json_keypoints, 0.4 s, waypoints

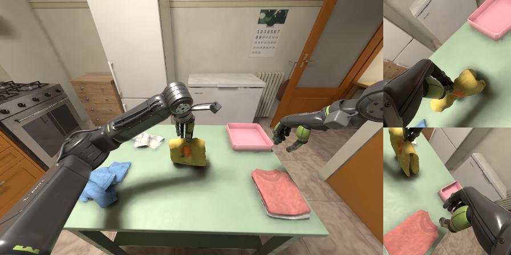R 427 -295 1015, 1 0 -100, 90 44 1, 24, tips 15 27 124, 21 66 126, 4 67 126, -13 67 121, -28 69 109. L 508 22 967, -11 1 -99, -99 9 11, 0, tips 14 -39 125, 21 -51 126, 5 -50 125, -13 -48 122, -28 -49 109. Base. Camera 110 0 1306, 81 2 -58, 2 -100 0
{"right": {"points": [425.6, -294.7, 1134.7, 406.8, -304.9, 1014.6, 446.3, -285.3, 1014.8], "thumb": [15.0, 27.4, 124.4], "index": [20.9, 66.2, 125.6], "middle": [4.2, 66.9, 125.7], "ring": [-12.9, 67.2, 121.4], "little": [-28.0, 68.9, 109.3]}, "left": {"points": [520.7, 20.1, 1086.6, 497.9, 22.4, 968.4, 517.7, 20.6, 966.3], "thumb": [14.3, -38.6, 125.0], "index": [21.2, -50.8, 125.8], "middle": [4.5, -50.3, 125.1], "ring": [-13.0, -47.6, 121.6], "little": [-27.5, -48.7, 109.0]}, "base": [0.0, 0.0, 0.000]}

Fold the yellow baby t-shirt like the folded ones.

{"right": {"points": [425.5, -294.7, 1134.5, 406.4, -304.9, 1014.4, 446.3, -285.2, 1014.7], "thumb": [15.1, 27.2, 124.6], "index": [21.6, 66.3, 125.2], "middle": [4.0, 66.6, 125.2], "ring": [-12.8, 67.3, 121.4], "little": [-27.9, 69.3, 109.3]}, "left": {"points": [528.4, 15.8, 1120.4, 506.6, 23.3, 1002.2, 525.4, 16.8, 1000.0], "thumb": [21.3, -81.4, 100.4], "index": [18.4, -25.5, 112.7], "middle": [4.9, -39.9, 119.5], "ring": [-13.0, -47.5, 121.5], "little": [-27.1, -49.3, 109.0]}}
